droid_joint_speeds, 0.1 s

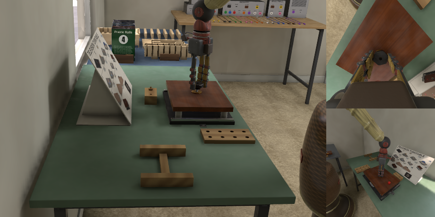R joints 14 20 27 87 0 45 -166, 612 -142 107, 0 -1 -100, 46 89 0, 44. Torso joints 184. Base. Camera 381 1252 577, 23 -89 -38, -96 -27 4

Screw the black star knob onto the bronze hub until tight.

[-0.01, 0.05, 0.03, -0.01, 0.00, -0.07, 0.01, 0.72, 0.000, 0.000, 0.000, 0.00]
